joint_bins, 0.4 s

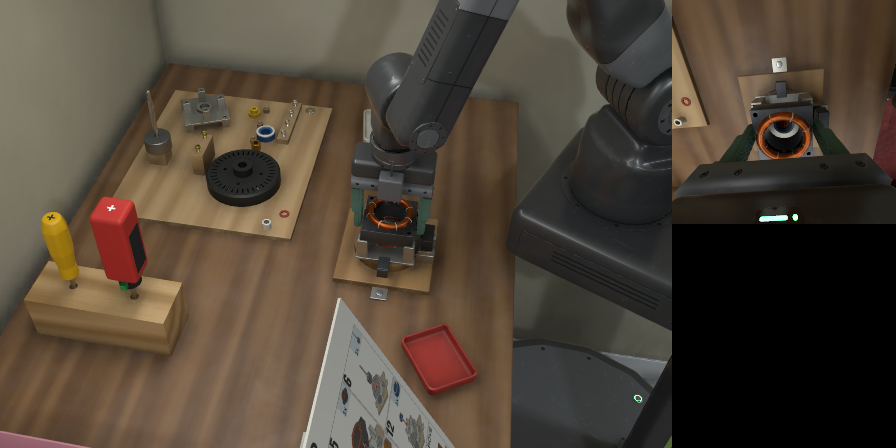R joints -51 41 119 0 20 116, 312 212 866, 0 0 -100, -90 -44 0, 80. Torso joints 508. Camera -86 896 1633, 42 -58 -70, -81 -59 1

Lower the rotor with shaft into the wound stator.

133 101 120 128 163 123 185 128
